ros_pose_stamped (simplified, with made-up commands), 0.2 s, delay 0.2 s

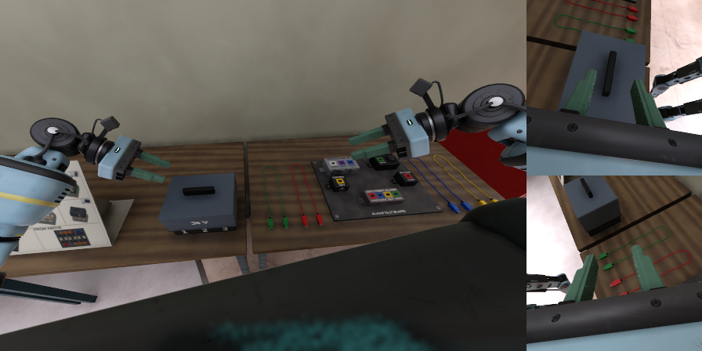R 398 -311 335, 36 74 -57, 90 -43 1, 44. L 508 186 252, -11 -80 -59, -99 13 0, 45. Base. Camera 122 -17 614, 64 -14 -75, -22 -98 0
right_pose: {position: {x: 0.3984, y: -0.3112, z: 0.3354}, orientation: {x: -0.748, y: -0.475, z: -0.394, w: 0.245}}
right_gripper: {position: 0.0440}
left_pose: {position: {x: 0.5077, y: 0.1858, z: 0.2518}, orientation: {x: 0.586, y: -0.672, z: 0.298, w: 0.340}}
left_gripper: {position: 0.0448}
base: {forward: 0.0000, left: 0.0000, turn_left: 0.000}

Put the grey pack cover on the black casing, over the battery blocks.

right_pose: {position: {x: 0.3984, y: -0.3111, z: 0.3355}, orientation: {x: -0.748, y: -0.475, z: -0.394, w: 0.245}}
left_pose: {position: {x: 0.5086, y: 0.1879, z: 0.2543}, orientation: {x: 0.586, y: -0.673, z: 0.298, w: 0.340}}
base: {forward: -0.0001, left: 0.0001, turn_left: 0.000}
